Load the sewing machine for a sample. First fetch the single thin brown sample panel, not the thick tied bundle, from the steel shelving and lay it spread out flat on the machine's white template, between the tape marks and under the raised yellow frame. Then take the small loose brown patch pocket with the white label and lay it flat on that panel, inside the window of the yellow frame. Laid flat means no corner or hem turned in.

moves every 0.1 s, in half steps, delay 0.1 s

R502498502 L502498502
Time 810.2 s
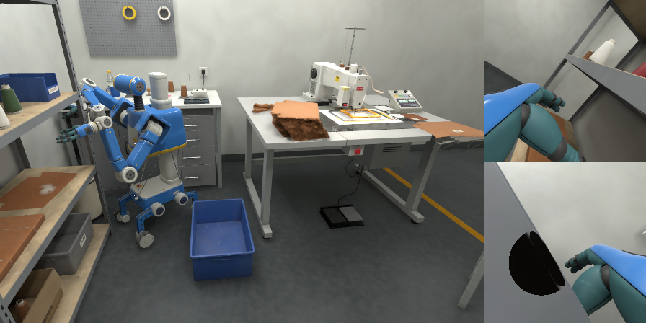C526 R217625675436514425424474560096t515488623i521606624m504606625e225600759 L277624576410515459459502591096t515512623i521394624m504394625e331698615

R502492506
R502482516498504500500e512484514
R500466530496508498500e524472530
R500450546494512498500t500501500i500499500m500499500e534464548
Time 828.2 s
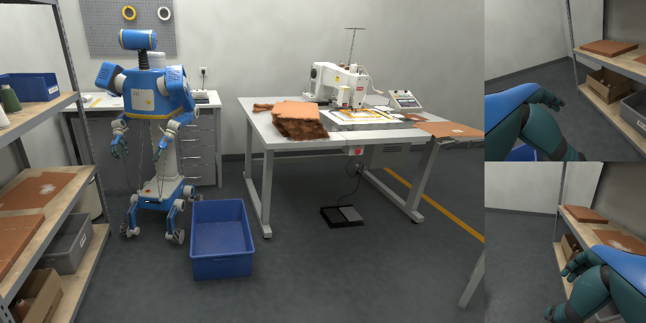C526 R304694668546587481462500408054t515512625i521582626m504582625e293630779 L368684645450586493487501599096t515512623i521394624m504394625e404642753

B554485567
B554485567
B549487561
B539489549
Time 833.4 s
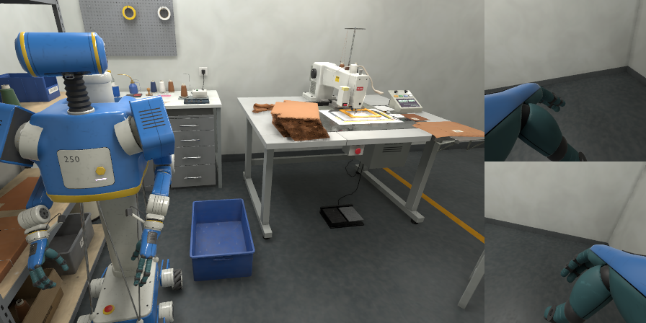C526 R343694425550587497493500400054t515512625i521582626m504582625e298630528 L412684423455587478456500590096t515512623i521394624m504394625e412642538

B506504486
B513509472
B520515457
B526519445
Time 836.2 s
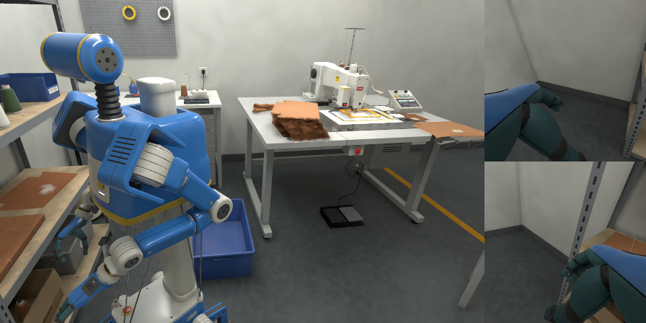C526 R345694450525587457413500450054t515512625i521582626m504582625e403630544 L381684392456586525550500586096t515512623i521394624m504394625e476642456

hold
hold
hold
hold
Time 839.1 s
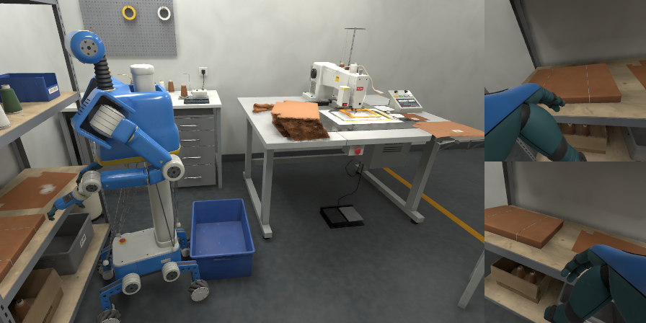C526 R297694573507586450401500486054t515512625i521582626m504582625e388630637 L310684505469587539579500562096t515512623i521394624m504394625e423642528

hold
hold
hold
hold
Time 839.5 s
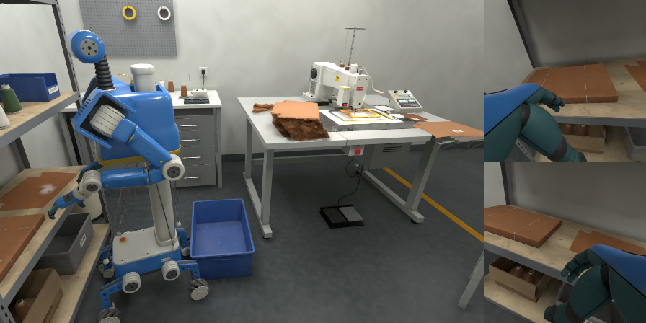C526 R298694572507587450401500486054t515512625i521582626m504582625e388630638 L310684505469586540579500561096t515512623i521394624m504394625e422642529

hold
R482496502504502500500t500498500i500501500m500502500e488514498 L490500502496504498500t500499500i500501500e494510486
R460492504508504500500t500495500i500504500m500505500e474532496 L478504500492510496500t500493502i500505501m500503500e486522468
R426486504516508500500e446558498 L460510502486518494500t500496501i500504501m500505500e472540444
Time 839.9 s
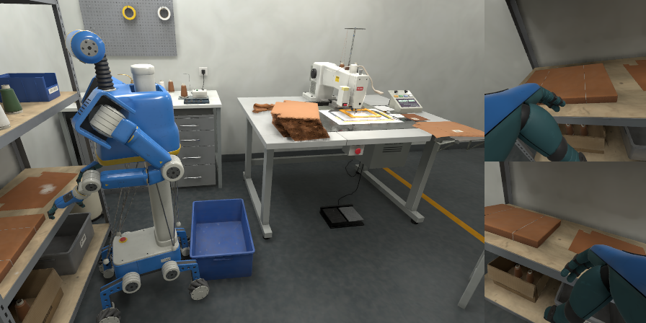C526 R294694573507588452401500487057t515510625i521583626m504583625e386632638 L308685506471588538581501559096t515510624i521396625m504394625e421644527

R400484510522510500500t500495500i500506500m500505500e414578506 L446514506480524492500t500487501i500513501m500510500e458550424
R384484522524514500500t500496500i500505500m500504500e396584508 L432516514476526490500t500488500i500513500m500512500e440558410
R384486538524514500500t500498500i500502500m500502500e398572500 L422516526476526490500t500489500i500511500m500512500e422556412
R394490558524512502500e410552504 L410514546478524492500t500496500i500501500m500503500e402556422
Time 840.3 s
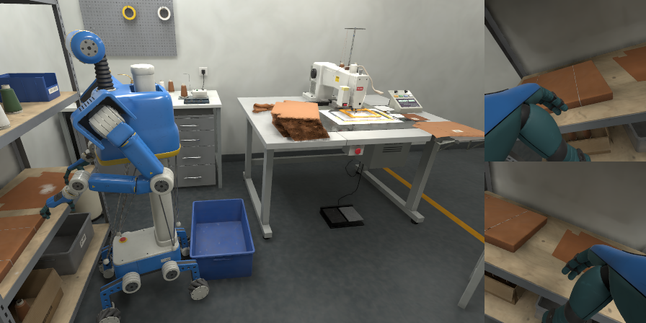C526 R274691578504594465400502495068t515505625i521589626m504589625e368647639 L297688508482594529589504545073t515496625i521411625m504407625e410654511

R408494576522510502500t500499500i500501500 L404510562482522492500t500485500i500509500m500507500e386550426
R424500590518510502500t500505500i500497500m500498500 L402506574484520494500t500497500i500502500m500501500e372542429
R434502598516508500500t500503500m500497500 L402504580486518494500t500490500i500507500m500504500e360532431
R438504600516508500500t500509500i500494500m500497500 L400504582488516494500t500504500i500499500m500503500e348520437
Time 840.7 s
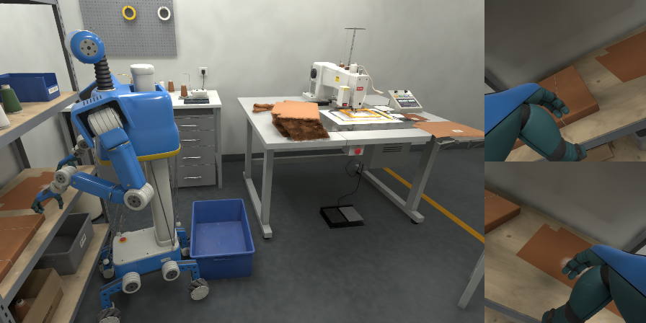C526 R258691595502597477400502502064t515508625i521586626m504587625e356650645 L278690521489598519595504532061t515489625i521415626m504411625e385663498

R440502600514508500500t500501500i500498500m500498500 L400504582488516494500t500502500i500501500m500504500e338506445
R440504598514508502500t500506500i500496500m500497500 L400502582488516496500i500499500e334490455
R440504600514508502500t500498500i500501500m500499500 L402504582488516496500t500502500m499500500e334476471
R440502598514506502500t500503500i500498500m500499500 L404504580488516496500t500496500i500503500m500501500e350470505
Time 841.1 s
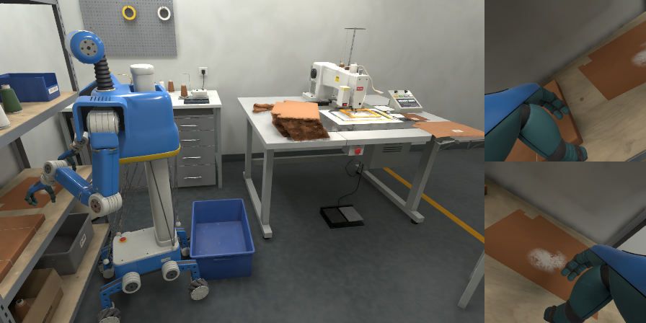C526 R246693615501599487400502507056t515512625i521583626m504584625e347649653 L259692537495599512598503521060t515491625i521416626m504415625e354662490

R440502598516506500500t500499500i500500499 L402502580488516496500t500498500i500502500m500503500e368468541
R442502598516508500500t500504500i500497500m500498500 L404502580488516496500t500493499i500505499e384464562
R446502592514508500500t500499500i501500500m500499500 L410502578488514496500t500500499i500501500e388454556
R456500574510506502500t500503499i500497500m500498499 L428500564490512496500t500496500i500504500m500502500e400450536
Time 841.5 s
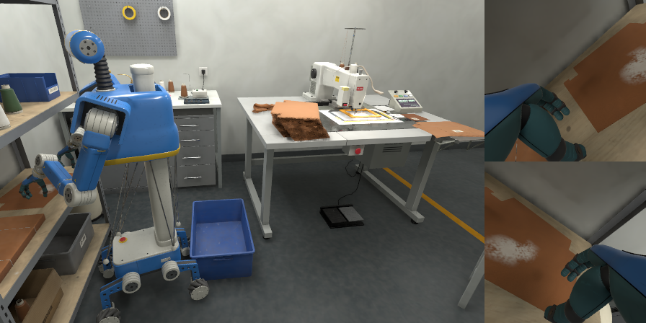C526 R235694635501600496401501512054t515514625i521581625m504583625e339646659 L241694553499600503599500511052t515486624i521420625m504417625e329654499

R468498552508504502500t500498500i500501500m500499500 L448498544494508498500t500503500i500499500m500501500e422454520
R484496528 L474498522498506500500t500502500e458472508
Ri500501500 L492496506
Rt500499500
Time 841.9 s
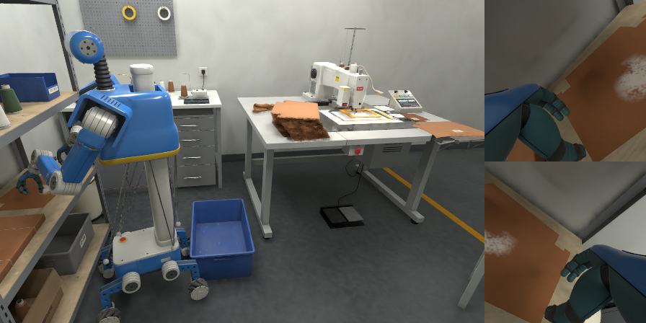C526 R230694642500600499401500514055t515512625i521582625m504582625e335645661 L234694559501600500600499507054t515488624i521419625m504418625e319648502

hold
hold
R502498500
L502498500
R506498500
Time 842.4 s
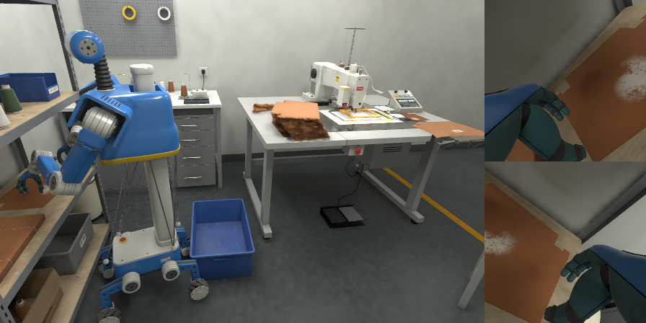C526 R230694642500600499401500514055t515512625i521582625m504582625e335645661 L234694559500600500600500507055t515488624i521419625m504418625e319648502

hold
R504496498
hold
hold
R502508498 L502508500e494496498
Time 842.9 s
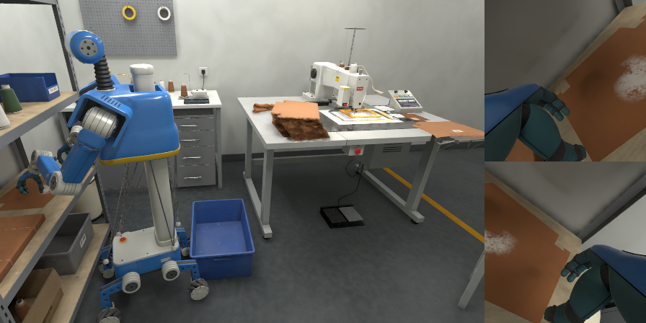C526 R231694642500600499401500514055t515512625i521582625m504582625e336645661 L234694559500600500600500507055t515488624i521419625m504418625e319648502

R502522498500498500500 L502522498e492494494
R504544498500496500500 L502544498e486488488
R502558500502496500500 L500558498e480484488
R502562500502496500500 L502562498e478482492
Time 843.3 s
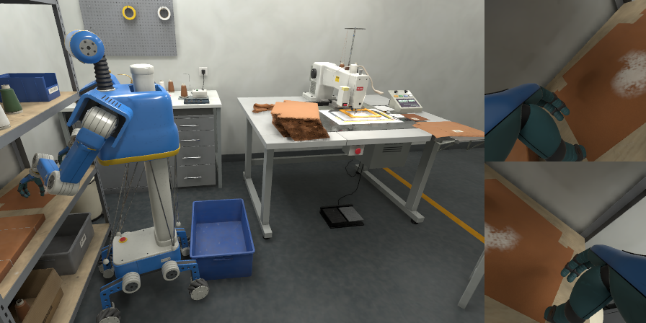C526 R231702642500600500401500512055t515512625i521582625m504582625e336646659 L234702559500600500600500507055t515488624i521419625m504418625e317646500

R502556498 L502556496e480484496
R502546498 L502546498e482486500
R502536498 L502536498e482486500
R502524500 L502524500e484488502
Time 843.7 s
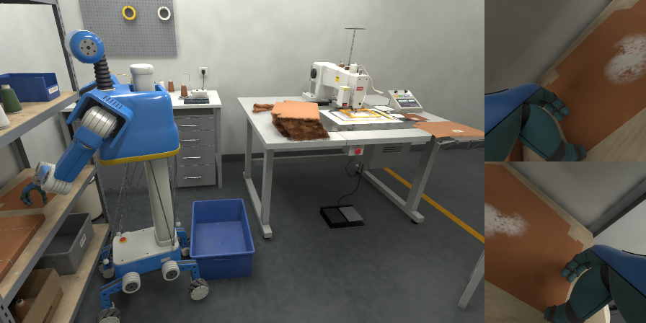C526 R231712642501600500401500511055t515512625i521582625m504582625e335649656 L234712559500600500600500507055t515488624i521419625m504418625e313644499

R502514500 L502514500e488490502
Li500499500e492494502
hold
hold
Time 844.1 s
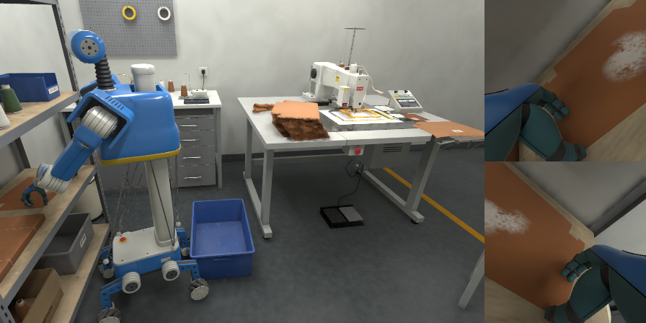C526 R231712642500600500401500511054t515512624i521581625m504582625e335649656 L234712559499600500600501507054t515488624i521419625m504419625e311642499

Rt500505500i500495500m500496500 Lt500495500i500505500m500504500
hold
Ri500495500m500495500 L502510498m500504500
Ri500495500m500496500 Lt500495500i500505500m500504500
Ri500495500m500496500 Lm500504500
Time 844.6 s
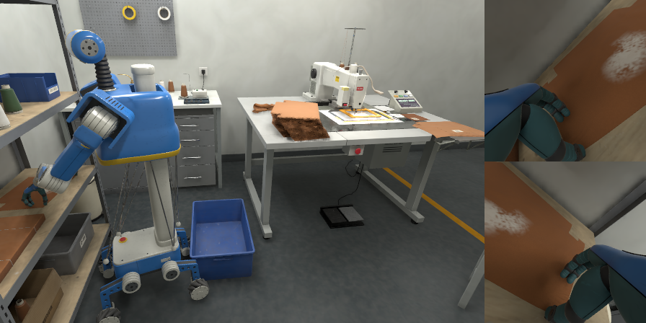C526 R231712642500600500401500511050t515513625i521578625m504578625e335649656 L234712559499600500600501507050t515487624i521422625m504422625e311642499

Rm500496500 Lt500495500i500505500m500504500
Rt501500500i500495500m500496501 Lt501500500m500504500
Rm500496501 Li500504500m500504500
Ri500495500m500496500 Li500504500m500504500
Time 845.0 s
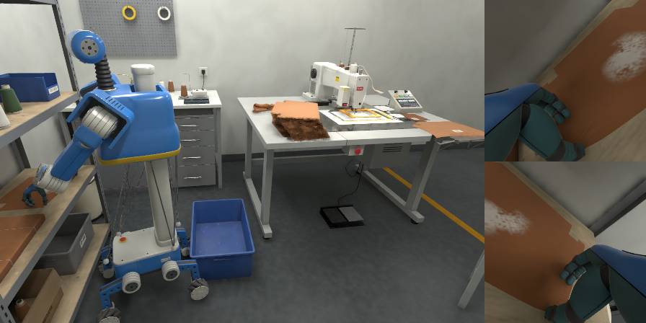C526 R231712642499600500401499511046t515512625i521573625m504573625e335649656 L234712559499600501600501507045t515486624i521425625m504427625e311642499

Ri500495500m500495500 Li500504500m500504500
Rm500495500 Li500504500m500504500
Ri500496500m500496500 Li500504500m500504500
Ri500496500m500496500 Li500498500m500504500
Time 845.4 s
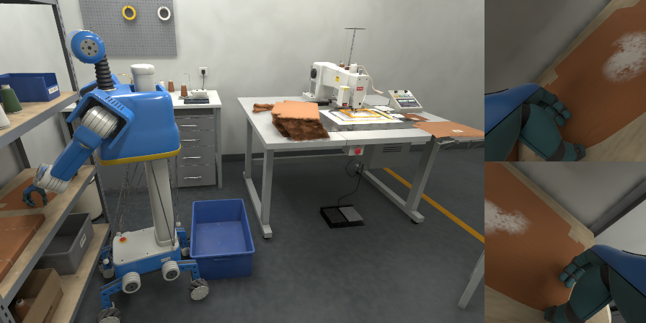C526 R231712642499600500401499511042t515512624i521569625m504567625e335649656 L233712559499600501600501507042t515487624i521429625m504432625e311642499

Ri500496500m500496500 Lm500504500
Ri500496500m500496500 Lm500501500
Ri500496500m500496500 Lt501493500i500503500
Rt500501500i500496500m500496500 Lt501487499i500507500m500502500
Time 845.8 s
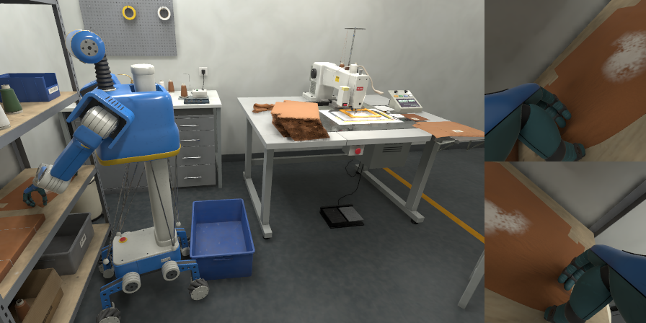C526 R231712642499600500401499511037t515512624i521565625m504563625e335649656 L234712559499600500600500507040t515486624i521429625m504433625e311642499

Ri500496500m500496500 Lt501482498i500510499m500504499
Ri500502500m500496500 Lt501483497i500509498m500505499
Rm500496500 Lt501487497i500508498m500506499
Rm500496501 Lt500491498i500506499m500505499
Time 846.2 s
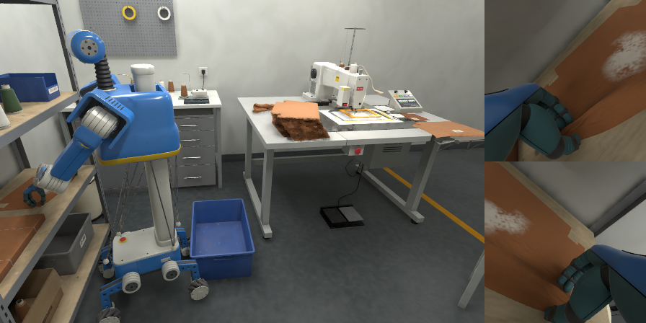C526 R231712642500600500401500511033t515512624i521563625m504558625e335649656 L234713559500600500600500507015t516469622i521439623m504439623e311642499

Rm500496501 Lt500494499i500505500m500504500
Rm500496501 Lt500496500m500503501
Rt501508500i500500501m500501500 Lt500495500i500504500m500503501
Rt501515498i500496499m500500499 Lt501494499i500505499m500504500
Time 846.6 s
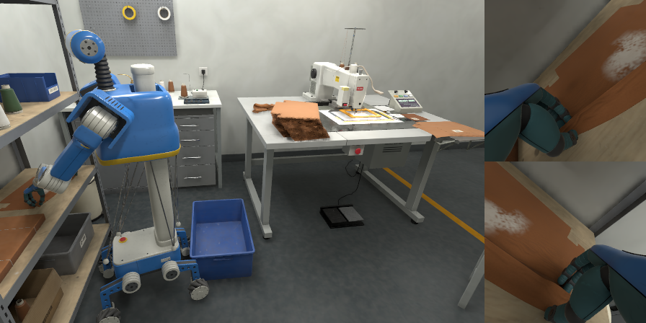C526 R231712642500600500401500510031t515512624i521563625m504554625e335649656 L234713559499600500600501507005t516464622i521443623m504444623e311642499

Rt501521497i500492498m500498498 Lt500494499i500505499m500504500
Rt501520497i500492498m500495499 Lt500495499i500505499m500504500
Ri500494499m500496499
Rt501512498i500496499m500496499 Lt500494499i500505499m500503500
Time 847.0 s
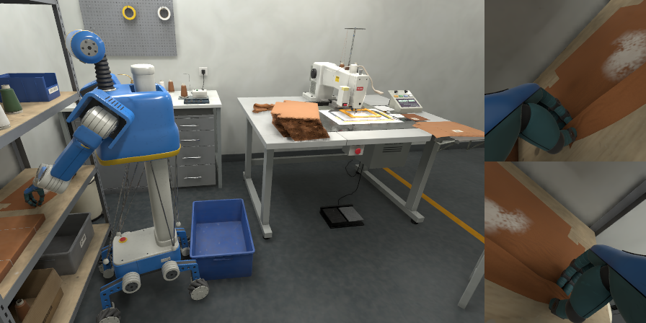C526 R231713642501600500401501511010t515528622i521555623m504551623e335649656 L234713559499600500600501507000t516461622i521446623m504448623e311642499

Rt501510498i500496499m500496499 Li500506499m500503500
Lt500493498m500503500
Rt501508499i500497500m500497500 Lt500492497i499507498m500504499
Rt501508499i500496500m500496500 Lt501491497i499507498m500504499
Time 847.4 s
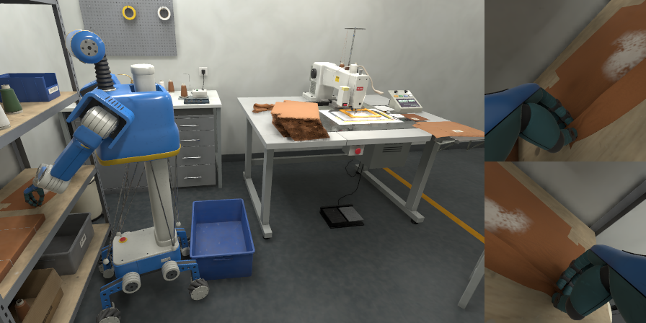C526 R231713642500600500401500511003t516532622i521552622m504548623e335649656 L233713559499600500600501507000t516462622i521447624m504449624e311642499

Rt501509498i500495499m500495499
R500506502t501510498i500495499m500495499 L502506498t501490497i500507498m501504499
R500502500500500500500t501511498i499495499m501495499 L502502498e494494498
R500500502t501511497i499494498 L502500498i500508498e490490494
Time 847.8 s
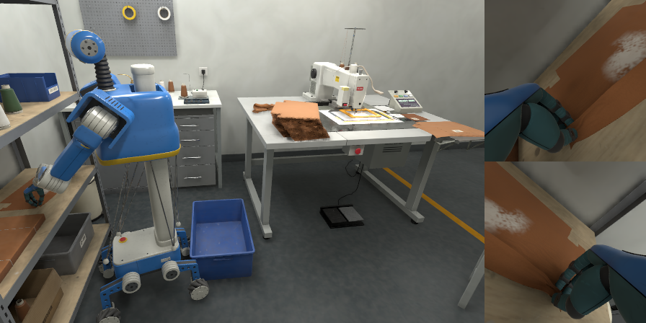C526 R231713642500600500401500511001t515532623i521550623m504546624e335649656 L233713559500600500600500507000t516462623i521448624m505451624e311641499

R502500502t501512497i499493498 Lt501489496i499508497m500504498e488488494
Rt501513497 L504498500
R504498500 Lt501488496
Rt502513496i500493497 Li500508497
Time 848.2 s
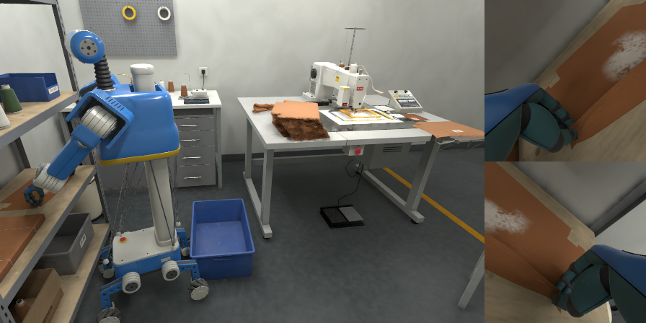C526 R231712642500600500401500510000t515533624i520550624m505546625e335649656 L234712559500600500600500507000t516463623i520448624m504451624e309640498

Rt502514496 Lt501488496
Ri500492497
Lm500504499
hold
R506498498 L504496498t501487496
R512492496 L510490496m501504498
R520482494 L520480492i499509497
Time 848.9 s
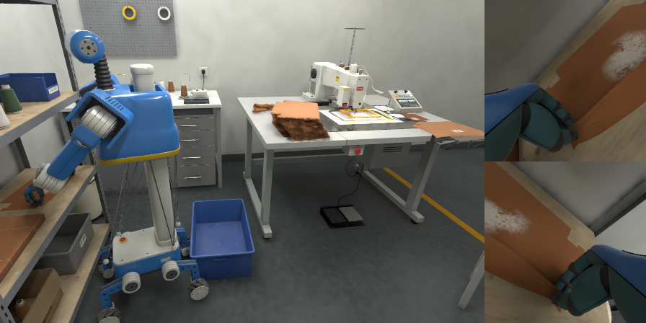C526 R231712642500600500401500510000t515533624i521549624m505546625e336649656 L234712559500600500600500507000t516463623i521449625m504452625e310640497

R530468490 L530468490m500505498
R540460486 L542462486500498500500
R548460482500498500500 L552462482t501486495i499509496
R554468478500494500500 L568470480500496500500m501505498e526510452
